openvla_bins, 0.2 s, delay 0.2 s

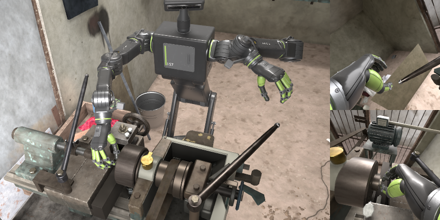R -181 177 1082, 45 79 41, -50 60 -63, 15, tips 16 41 122, 21 65 124, 4 78 125, -12 92 122, -27 92 108. L 385 -41 1039, 33 87 36, -60 -9 79, 47, tips 15 -16 124, 21 -77 125, 3 -78 125, -12 -79 122, -27 -80 109. Camera 1940, -4 -75 -66

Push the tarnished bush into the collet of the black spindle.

125 127 129 128 128 128 0 128 128 128 128 127 129 128 128 128 128 128 128 128 128 128 128 128 128 128 128 128 124 128 128 128 128 128 128 128 128 128 128 128 128 128 128 128
